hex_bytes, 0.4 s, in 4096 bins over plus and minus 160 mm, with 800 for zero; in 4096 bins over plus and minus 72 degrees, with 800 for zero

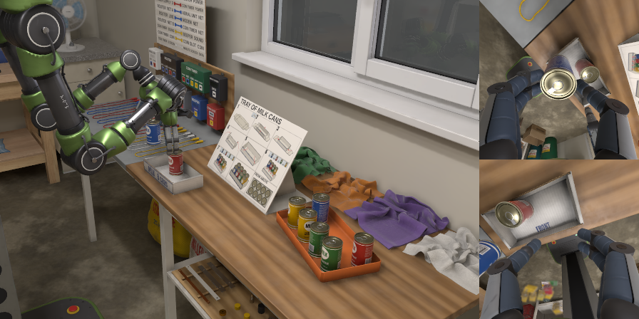R -231 680 1606, 0 100 1, 32 0 -95, 56, tips 0 -37 146, 12 36 146, -12 37 147. L -310 644 1752, -1 100 0, 99 1 -16, 46, tips 0 32 145, 12 -31 146, -12 -31 146. Base. Camera 1638, 1 41 91, 100 -1 0

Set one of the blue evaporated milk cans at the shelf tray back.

6BFCDD6FC7FA7FCA858DD8008008008008008008008008007AC8B18027FD807815BF9800800800800800800800800800800800800
